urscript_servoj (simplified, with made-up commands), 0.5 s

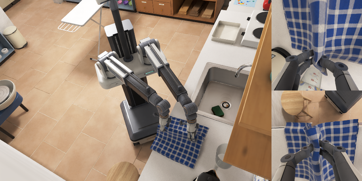R joints -22 94 223 -5 -91 -113, 665 60 1000, 8 -5 -100, -70 70 -10, 0, tips 0 -14 144, 12 3 146, -12 4 146. L joints 4 93 246 5 -72 -48, 800 203 999, 35 -5 -94, -67 68 -29, 0, tips 0 6 145, 12 -7 145, -12 -6 147. Torso joints 689. Camera 1329 -107 2336, -62 4 -78, 28 94 -17
right: servoj([-0.3887, 1.6427, 0.223, -0.0811, -1.5876, -1.9733])
right: rq_move(254)
right: set_thumb([0.000, -0.014, 0.144])
right: set_index([0.012, 0.003, 0.146])
right: set_middle([-0.012, 0.004, 0.146])
left: servoj([0.0684, 1.6172, 0.246, 0.0797, -1.2639, -0.8408])
left: rq_move(255)
left: set_thumb([0.000, 0.006, 0.145])
left: set_index([0.012, -0.007, 0.145])
left: set_middle([-0.012, -0.006, 0.147])
set_torso([0.689])

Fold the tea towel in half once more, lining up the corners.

right: servoj([-0.4146, 1.7344, 0.242, -0.2003, -1.6159, -1.9648])
right: rq_move(255)
right: set_thumb([0.000, 0.013, 0.129])
right: set_index([0.012, -0.017, 0.134])
right: set_middle([-0.012, -0.018, 0.134])
left: servoj([0.1315, 1.6850, 0.248, 0.3118, -1.1995, -0.9125])
left: rq_move(254)
left: set_thumb([0.000, -0.023, 0.126])
left: set_index([0.012, 0.014, 0.134])
left: set_middle([-0.012, 0.018, 0.133])
